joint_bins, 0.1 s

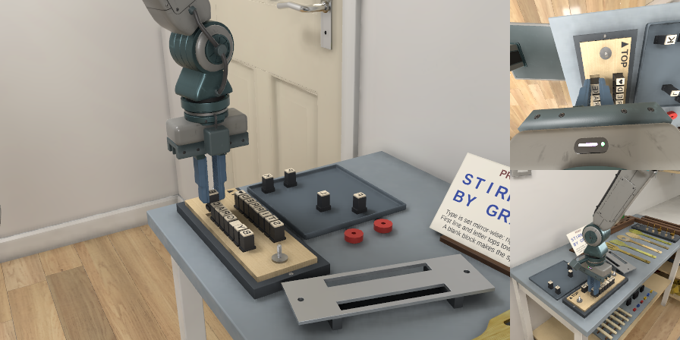R joints 2 32 12 120 -12 29 -77, 481 67 60, -1 1 -100, 99 12 -1, 14. Torso joints 481. Base. Camera 283 -721 440, 30 87 -39, 94 -34 -5

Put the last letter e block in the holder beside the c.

127 129 128 128 128 127 129 1 128 128 128 128
